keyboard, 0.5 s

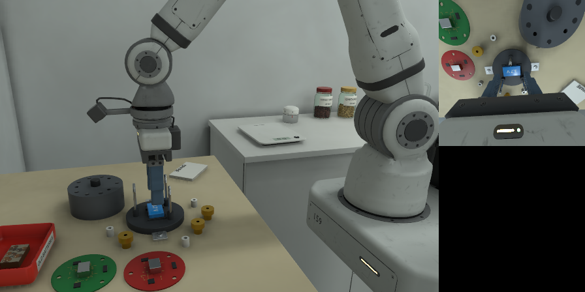R -111 284 590, -1 100 0, -27 0 96, 52. Base. Camera 343, 0 32 95, 100 -1 0

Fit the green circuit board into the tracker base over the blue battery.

> a14 r47 s29 x20
